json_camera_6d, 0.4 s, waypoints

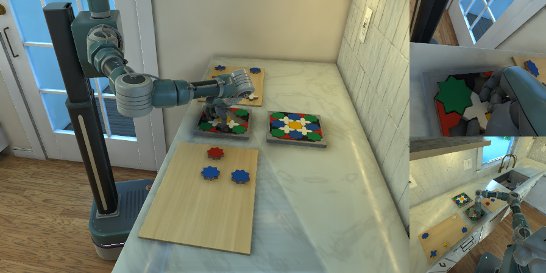R 39 -42 1112, 1 82 57, -58 -46 67, 19, tips 17 23 107, 17 71 108, 6 44 71, -10 41 62, -22 40 56. Base. Camera 610, -1 -82 -57
{"arm": {"position": [0.039, -0.042, 1.112], "rotation": [-0.814, 0.339, -0.471, -0.580, -0.458, 0.673], "gripper": 0.019, "thumb": [0.017, 0.023, 0.107], "index": [0.017, 0.071, 0.108], "middle": [0.006, 0.044, 0.071], "ring": [-0.010, 0.041, 0.062], "little": [-0.022, 0.040, 0.056]}, "base": [0.000, 0.000, 0.000]}

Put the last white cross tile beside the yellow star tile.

{"arm": {"position": [0.039, -0.047, 1.109], "rotation": [-0.817, 0.337, -0.468, -0.576, -0.459, 0.676], "gripper": 0.020, "thumb": [0.017, 0.023, 0.107], "index": [0.017, 0.071, 0.108], "middle": [0.006, 0.044, 0.073], "ring": [-0.010, 0.041, 0.064], "little": [-0.022, 0.040, 0.058]}, "base": [0.000, 0.000, -0.001]}
